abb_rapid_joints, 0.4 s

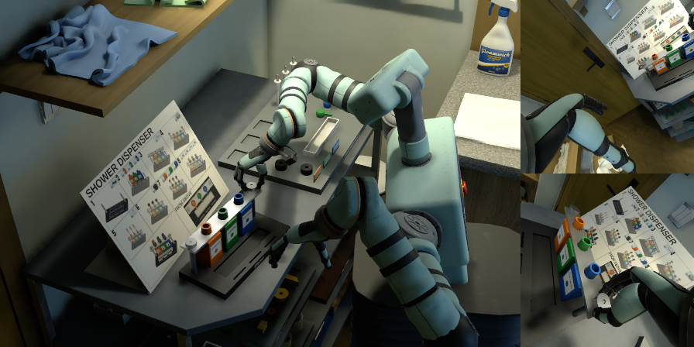R joints 96 57 -61 128 99 -110 116, 474 -70 122, -1 0 -100, 98 18 -1, 20, tips 13 23 104, 20 55 105, 6 55 105. L joints 130 131 -62 128 156 -120 72, 301 384 315, 0 0 -100, -100 0 0, 81, tips 13 10 103, 18 -89 104, 3 -90 105. Torso joints 158. Base. Camera 204 1410 1329, 13 -78 -61, -99 -15 -2
T_ROB_R: MoveAbsJ [95.7,56.7,-60.9,127.6,98.9,-109.6,115.7], vmax, fine, tool0;
T_ROB_R: g_MoveTo 19.6;
T_ROB_R: Set_thumb [12.7,22.9,104.1];
T_ROB_R: Set_index [20.1,54.9,105.1];
T_ROB_R: Set_middle [5.5,55.4,104.8];
T_ROB_L: MoveAbsJ [129.9,131.4,-61.7,127.9,156.0,-120.1,72.3], vmax, fine, tool0;
T_ROB_L: g_MoveTo 80.6;
T_ROB_L: Set_thumb [12.7,10.3,103.3];
T_ROB_L: Set_index [17.8,-89.0,104.3];
T_ROB_L: Set_middle [3.4,-89.5,105.2];
Set_torso [158.1];
Set_base [0.0,0.0,0.0];

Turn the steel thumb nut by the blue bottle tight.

T_ROB_R: MoveAbsJ [100.3,55.5,-65.6,127.1,101.7,-114.3,127.9], vmax, fine, tool0;
T_ROB_R: g_MoveTo 25.3;
T_ROB_R: Set_thumb [12.5,19.9,104.3];
T_ROB_R: Set_index [20.3,58.5,105.2];
T_ROB_R: Set_middle [5.2,58.8,104.9];
T_ROB_L: MoveAbsJ [129.8,131.2,-61.4,128.0,156.1,-120.2,72.7], vmax, fine, tool0;
Set_base [0.0,-0.1,0.0];
